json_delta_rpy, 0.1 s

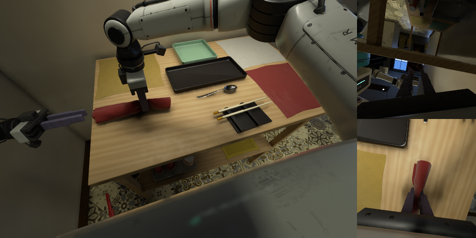R 506 -1 30, 0 1 -100, -100 0 0, 15. L 525 224 31, 0 -100 -3, 94 1 -34, 25. Base. Head -17 54. Camera 140 -22 422, 56 -17 -81, -30 -96 0

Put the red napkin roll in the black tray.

{"right": {"position": {"x": -0.2, "y": 0.1, "z": 2.3}, "grip": 0.05}}
